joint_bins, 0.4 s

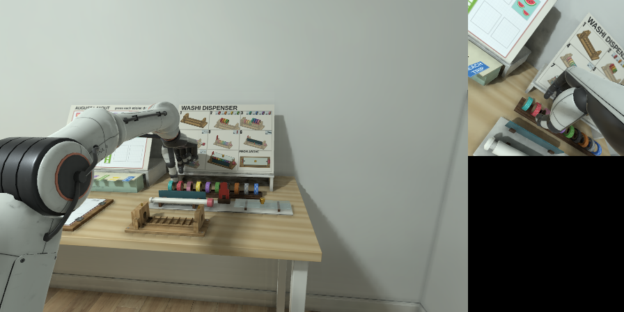R joints -4 24 66 -11 49 -16, 826 79 868, 18 1 -98, 98 10 18, 29, tips 21 31 176, 22 101 178, 9 62 106, -14 57 94, -30 55 84. Torso joints 171. Base. Camera -17 -298 1169, 95 18 -25, 18 -98 -1

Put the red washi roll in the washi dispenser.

128 133 121 128 130 127 55 128 128 128 128 128 128 128 128 128 128 128 128 128 128 128 128 128 128 128
